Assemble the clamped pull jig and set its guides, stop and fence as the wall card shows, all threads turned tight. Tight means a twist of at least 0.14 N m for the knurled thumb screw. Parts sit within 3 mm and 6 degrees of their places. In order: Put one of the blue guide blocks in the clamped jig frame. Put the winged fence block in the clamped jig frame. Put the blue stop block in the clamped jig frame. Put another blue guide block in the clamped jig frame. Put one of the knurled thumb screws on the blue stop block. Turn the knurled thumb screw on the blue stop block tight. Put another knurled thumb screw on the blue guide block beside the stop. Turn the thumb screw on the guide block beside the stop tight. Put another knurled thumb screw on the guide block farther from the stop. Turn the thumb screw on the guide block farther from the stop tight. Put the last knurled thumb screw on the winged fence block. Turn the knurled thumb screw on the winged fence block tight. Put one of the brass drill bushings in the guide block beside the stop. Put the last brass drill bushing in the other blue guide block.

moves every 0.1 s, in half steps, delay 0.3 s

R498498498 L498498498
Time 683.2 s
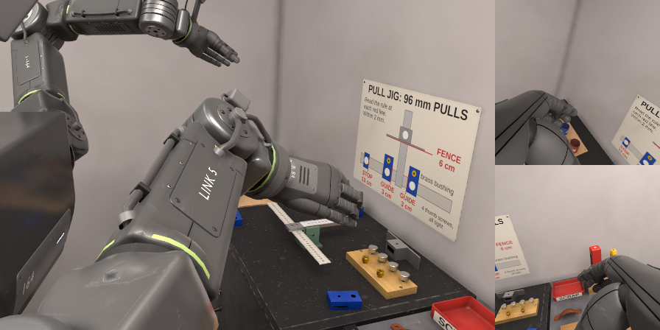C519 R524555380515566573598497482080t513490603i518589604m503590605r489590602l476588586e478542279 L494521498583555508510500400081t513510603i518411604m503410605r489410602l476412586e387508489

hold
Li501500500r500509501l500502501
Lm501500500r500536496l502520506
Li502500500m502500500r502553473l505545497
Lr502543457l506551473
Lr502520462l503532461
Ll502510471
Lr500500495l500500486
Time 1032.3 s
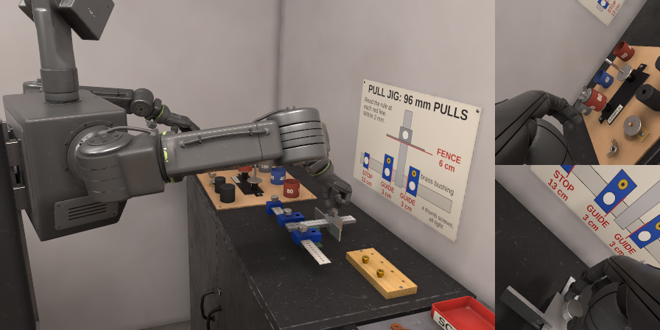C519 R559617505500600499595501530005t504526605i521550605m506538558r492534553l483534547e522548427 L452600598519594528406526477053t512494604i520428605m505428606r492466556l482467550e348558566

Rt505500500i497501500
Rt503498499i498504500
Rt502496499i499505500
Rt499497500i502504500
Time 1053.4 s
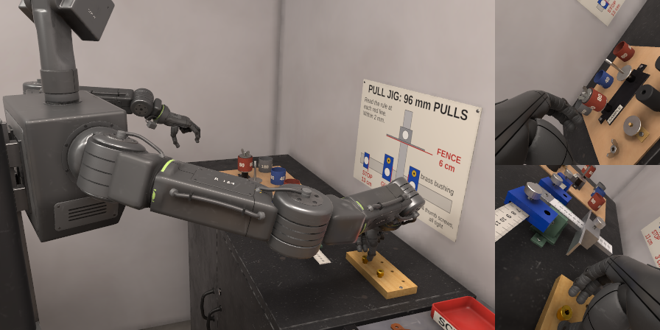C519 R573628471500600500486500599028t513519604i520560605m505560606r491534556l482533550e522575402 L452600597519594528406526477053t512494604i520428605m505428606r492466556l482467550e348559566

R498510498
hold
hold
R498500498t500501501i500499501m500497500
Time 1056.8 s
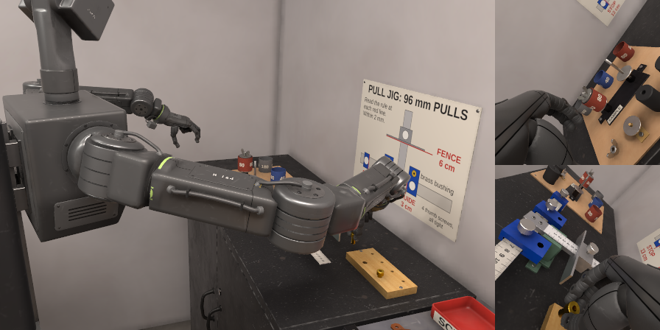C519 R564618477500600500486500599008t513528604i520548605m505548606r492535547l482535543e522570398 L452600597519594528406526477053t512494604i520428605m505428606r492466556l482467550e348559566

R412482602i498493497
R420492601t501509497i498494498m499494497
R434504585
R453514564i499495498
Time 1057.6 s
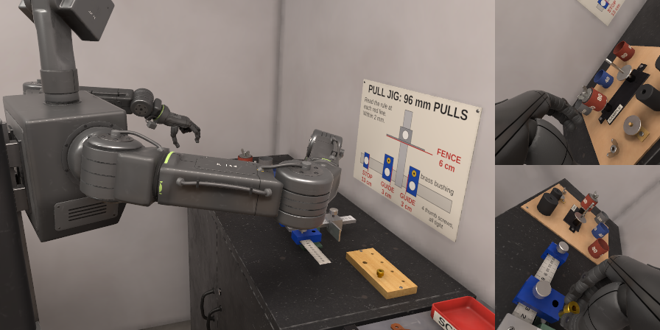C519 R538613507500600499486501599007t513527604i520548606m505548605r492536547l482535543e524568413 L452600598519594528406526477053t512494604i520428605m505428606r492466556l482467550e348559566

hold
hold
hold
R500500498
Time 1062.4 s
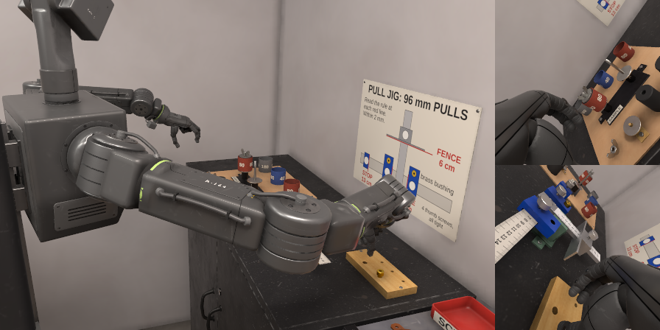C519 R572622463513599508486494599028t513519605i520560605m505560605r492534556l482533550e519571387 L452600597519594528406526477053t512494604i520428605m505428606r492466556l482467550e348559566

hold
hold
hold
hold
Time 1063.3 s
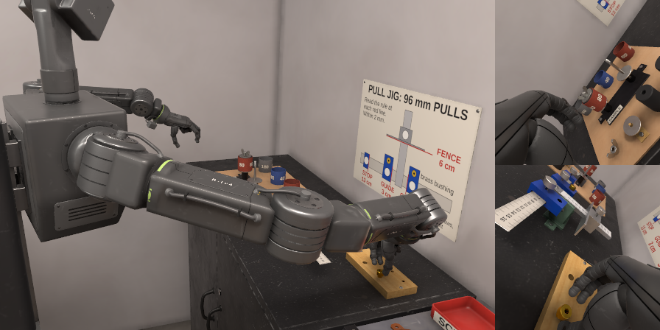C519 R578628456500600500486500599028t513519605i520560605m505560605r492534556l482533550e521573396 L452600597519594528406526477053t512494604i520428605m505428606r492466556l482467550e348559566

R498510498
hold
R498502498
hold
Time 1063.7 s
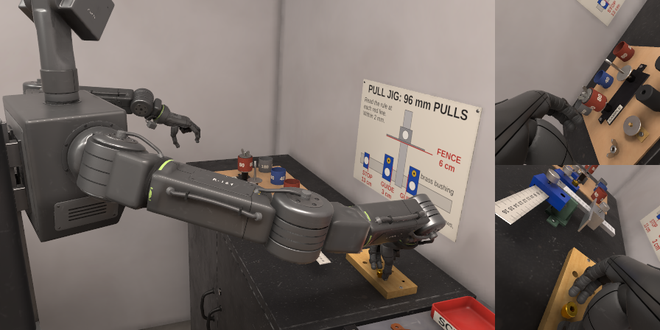C519 R578631456500600500486500599028t513519605i520560605m505560605r492534556l482533550e521574397 L452600597519594528406526477053t512494604i520428605m505428606r492466556l482467550e348559566

Rt500505500i500495500m500495500
hold
R498498498t500505500i500495500m500495500
Rt500505500i500495500m500495500
Rt500504500i500495500m500495500
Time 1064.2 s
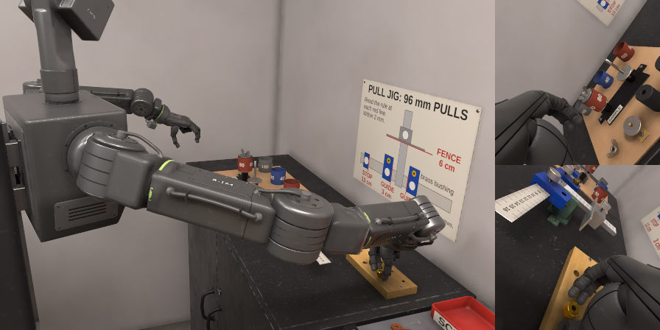C519 R578632456500600500486500599024t513521605i520557605m505557605r492534556l482533550e521574397 L452600597519594528406526477053t512494604i520428605m505428606r492466556l482467550e348559566

Rt500505500i500495500m500495500
Rt500505500i500495500m500495500
Rt499500500i500494500m500499500
Rt500505498i500498499m500498499
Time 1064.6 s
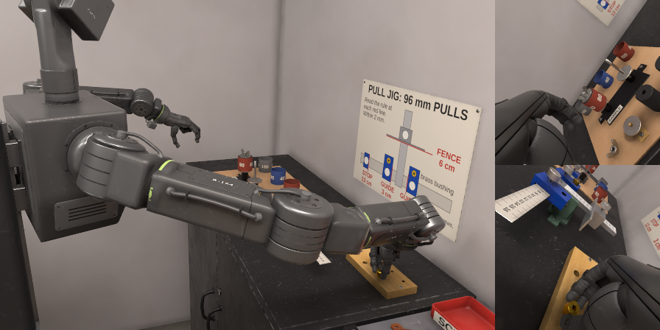C519 R578632456500600500486500599012t513526605i520551605m505551605r492534556l482533550e521574397 L452600597519594528406526477053t512494604i520428605m505428606r492466556l482467550e348559566

Rt501511496i499497498m500497498r500500498l501500498
Rt502514496i499496498m500495498
Rt502510497i499496498m500496498r500500497
Ri499495498l500500498
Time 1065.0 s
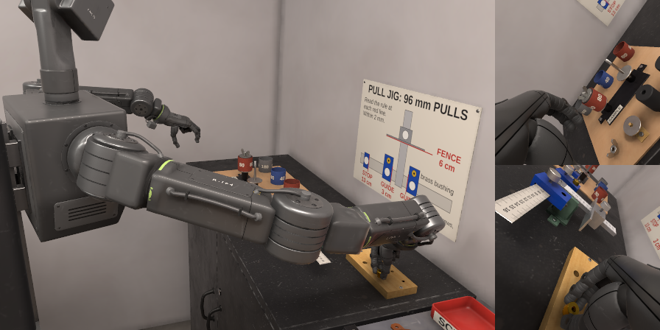C519 R578632456500600500486500599009t512527605i520549606m505550605r492534555l482533550e521574397 L452600597519594528406526477053t512494604i520428605m505428606r492466556l482467550e348559566

Rr500500498
Rt501509497r500500498l500500498
hold
Ri499494498m500495498r500500498l500500498
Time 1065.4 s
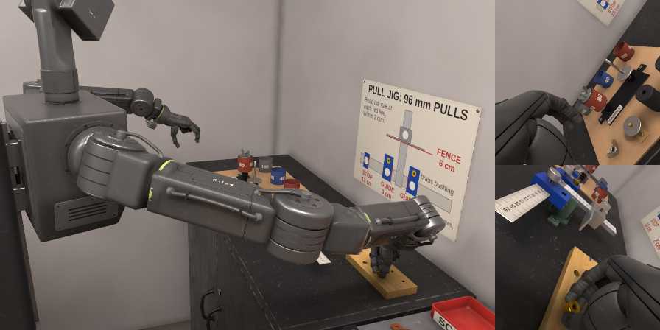C519 R578632456500600500486500599008t513529604i520550605m505550605r492534552l482533547e521574397 L452600597519594528406526477053t512494604i520428605m505428606r492466556l482467550e348559566

Rt501510497r500500498
R498496498r500500498l500501498
R498484498i498494498m499495498r500501498
R498468498t501511497l500501498
R492450503
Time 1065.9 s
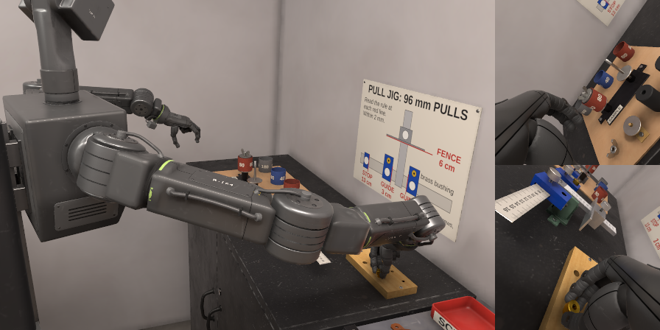C519 R578632456500600500486500599008t513529604i521549605m506550605r492534550l482533545e521574397 L452600597519594528406526477053t512494604i520428605m505428606r492466556l482467550e348559566

R485440510t502511496r499501499l500501499
R466436527
R443438549t502512496i499493498
R420446571m500494497r500501499e497474478
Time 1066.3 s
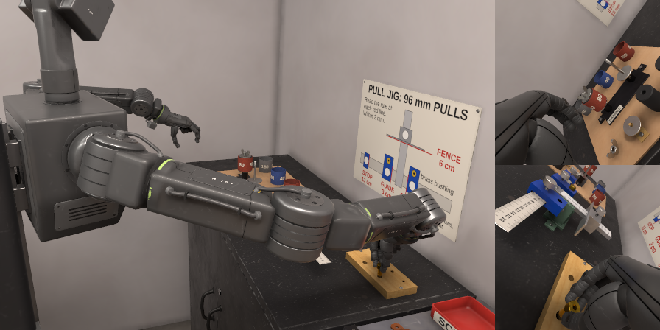C519 R577627457500600500486500599007t513529604i520549605m505549605r492535548l482535543e521573396 L452600597519594528406526477053t512494604i520428605m505428606r492466556l482467550e348559566

R403452583
R394460591i498492497
R391466593
R394476591
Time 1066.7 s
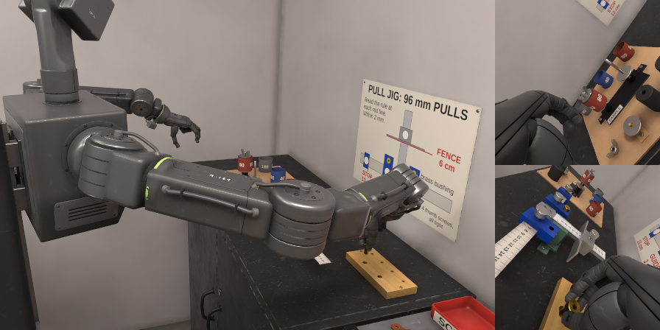C519 R569618465501600500486501599007t513529604i520550605m505549605r491536547l482535543e520569392 L452600597519594528406526477053t512494604i520428605m505428606r492466556l482467550e348559566

R405488581
R428500559
R453512539e505502521
R474516518e501502510
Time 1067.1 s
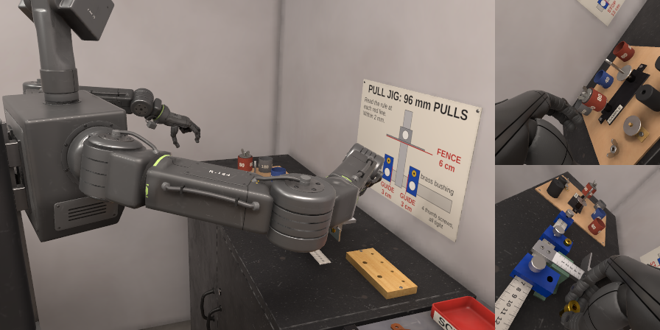C519 R552613480501600499486501599007t513529604i520549605m505549604r492536547l482535543e521566392 L452600597519594528406526477053t512494605i520428605m505428606r492466556l482467550e348559566

R489516508e501504508
R494512501e501502504
hold
Rt501512496m500496498
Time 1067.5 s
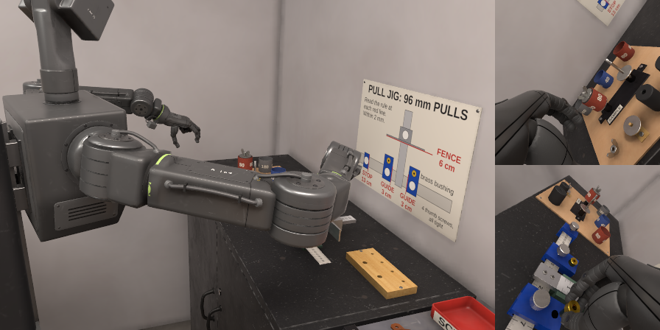C519 R545614487500600500486500599007t513529604i520549605m505549604r492536547l482535543e522566395 L452600598519594528406526477053t512494604i520428605m505428606r492466556l482467550e348559566

hold
hold
R499502496502500502500
R499506496505500505500
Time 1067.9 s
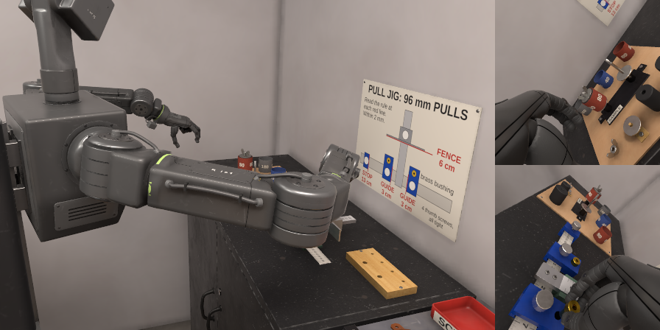C519 R544616487500600500486500599007t513529604i520549605m505549604r492536547l482535543e522567396 L452600597519594528406526477053t512494604i520428605m505428606r492466556l482467550e348559566

R499510496505500507500
R499512496
R499512496
R498512498
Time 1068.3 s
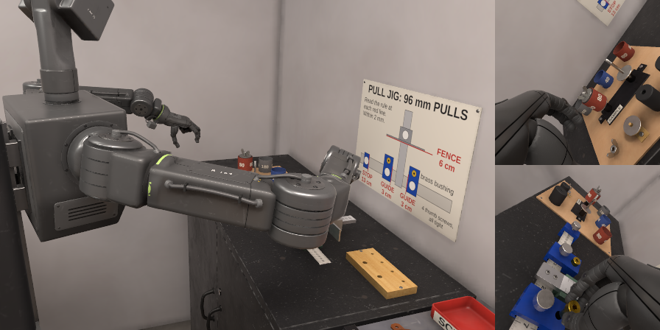C519 R544616487499600501486499599007t513529604i520549605m505549604r492536547l482535543e522567395 L452600597519594528406526477053t512494604i520428605m505428606r492466556l482467550e348559566

R498512498
R498512498
R500512498
R500512498
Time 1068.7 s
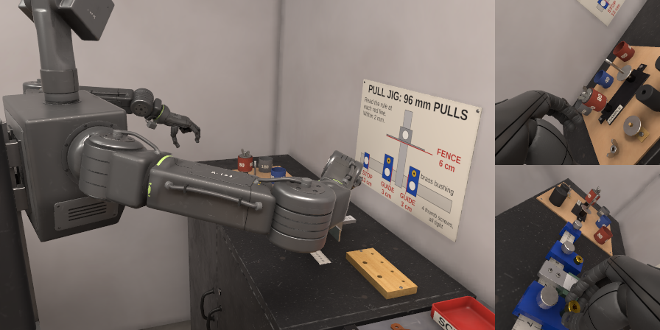C519 R544618486497600502486497599007t513529604i520549605m505549604r492536547l482535543e521568395 L452600597519594528406526477053t512494604i520428605m505428606r492466556l482467550e348559566

R500508498
hold
hold
hold
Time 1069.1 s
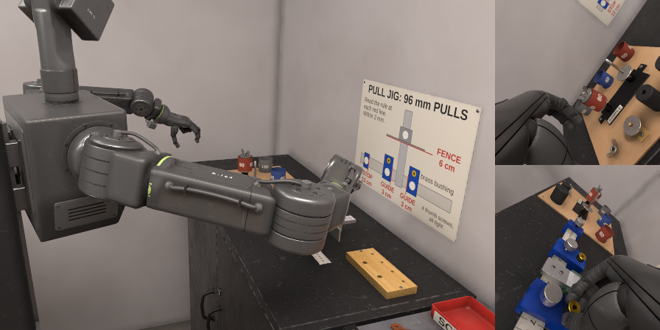C519 R544621487497600502486497599007t513529604i520549605m505549604r492536547l482535543e521569395 L452600597519594528406526477053t512494604i520428605m505428606r492466556l482467550e348559566

Rt501506498i499496498m500498499
Rt501500500i500499500m500499500
Rt500499500i500501500m500501500
Rt500498500i500501500m500502500
Rt500498500i500502500m500502500
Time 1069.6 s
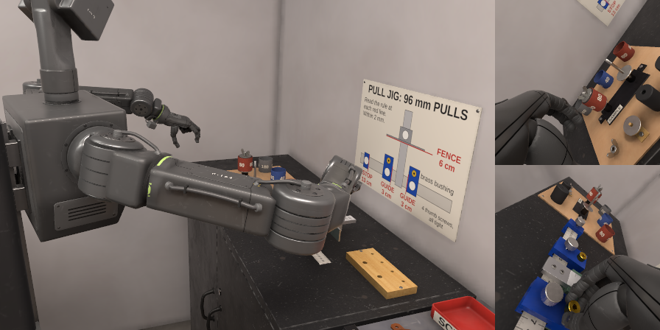C519 R544621487497600502486497599007t513529604i520549605m505549605r492536547l482535543e521570395 L452600597519594528406526477053t512494604i520428605m505428606r492466556l482467550e348559566

Rt500497500i500503500m500503500
Rt500492500i500507500m500507500r500499503l500499503
Rt500491500m500506500
Rt500491501i500504500r500498506l501498505
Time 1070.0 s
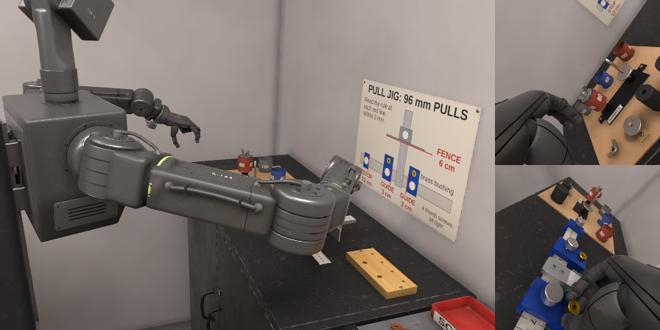C519 R544621487497600502486498599011t513527604i520552606m505552605r492536547l482535543e521570395 L452600597519594528406526477053t512494604i520428605m505428606r492466556l482467550e348559566

Rt500497501r500500503l500500503
R498492498t500501500r500500503l501498503
R498480498r500500502l500499502
R502462490502504498500l500499502
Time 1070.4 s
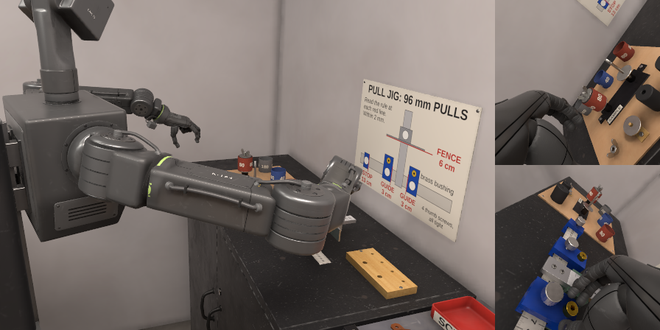C519 R544621487497600502486498599026t512519604i520558606m505558605r492535550l482534546e521570395 L452600597519594528406526477053t512494604i520428605m505428606r492466556l482467550e348559566

R508444472503508491500t500501500r500500502l500500501
R518434447504516485500r500500501
R528432417503522481500
R536432393505526477500r500499501
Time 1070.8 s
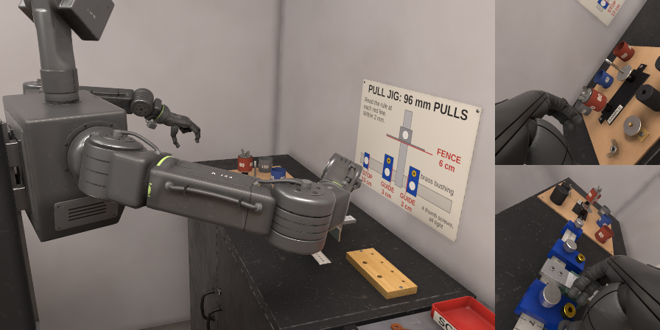C519 R544619486497600502487497599025t513520604i520558606m505558605r492534554l482533549e521569395 L452600597519594528406526477053t512494604i520428605m505428606r492466556l482467550e348559566

R543436380506528475500
R546440374508530474500
R547446371510530474500
R546456376510528474500
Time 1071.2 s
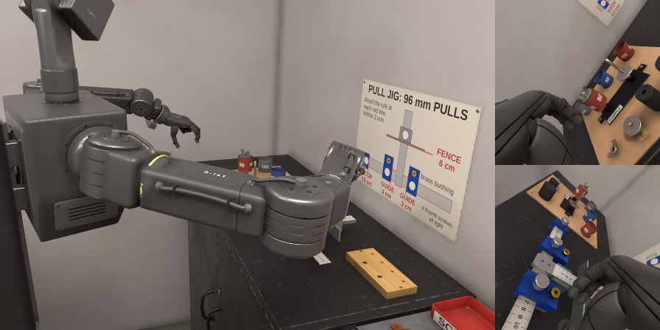C519 R548608476507600504497496600025t513520604i520558606m505558605r492534555l482533550e518564383 L452600597519594528406526477053t512494604i520428605m505428606r492466556l482467550e348559566

R541468385511528476500
R533484408509522480500
R521498438508516485500
R511510464505510491500
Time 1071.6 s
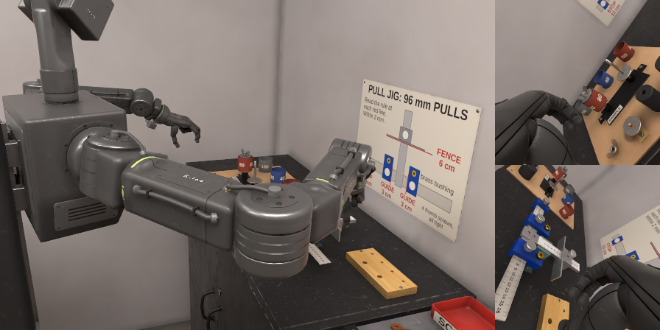C519 R556600458520598507510491599025t513520604i520558606m505558605r492534556l482533550e508561366 L452600597519594528406526477053t512494604i520428605m505428606r492466556l482467550e348559566

R506514483
R501512492
R499508496
hold
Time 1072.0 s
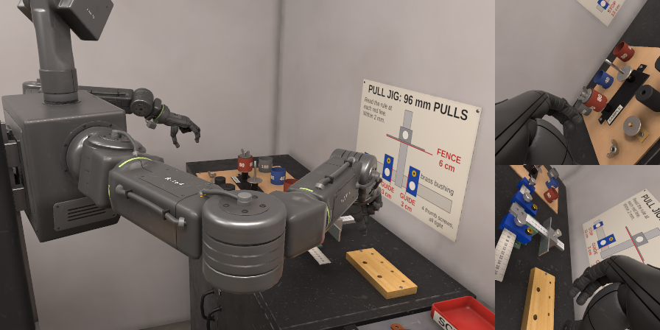C519 R561598444532594509521484596025t513520604i520558606m505558605r492534556l482533550e500559358 L452600597519594528406526477053t512494604i520428605m505428606r492466556l482467550e348559566

hold
hold
hold
hold
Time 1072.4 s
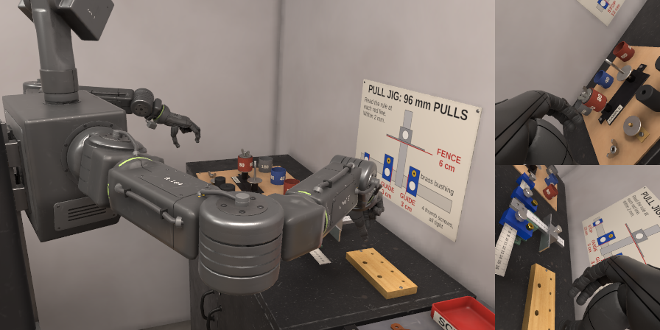C519 R562600443533594509522484596025t513520604i520558606m505558605r492534556l482533550e500559357 L452600597519594528406526477053t512494604i520428605m505428606r492466556l482467550e348559566

hold
hold
hold
hold
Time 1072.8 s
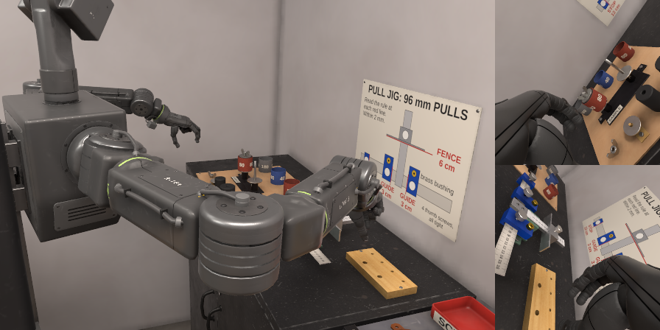C519 R562600443533594509522484596025t513520604i520558606m505558605r492534556l482533550e500559357 L452600597519594528406526477053t512494604i520428605m505428606r492466556l482467550e348559566

hold
hold
hold
hold
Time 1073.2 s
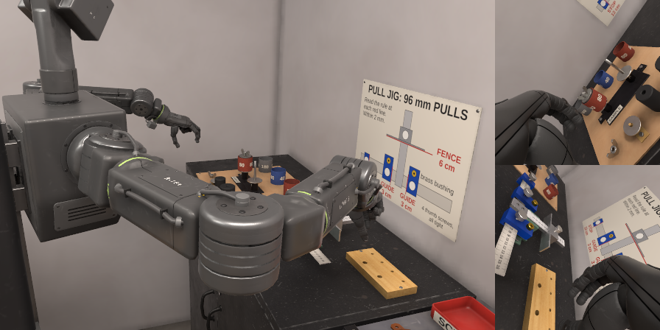C519 R562600443533594509522484596025t513520604i520558606m505558605r492534556l482533550e500559357 L452600597519594528406526477053t512494604i520428605m505428606r492466556l482467550e348559566

done
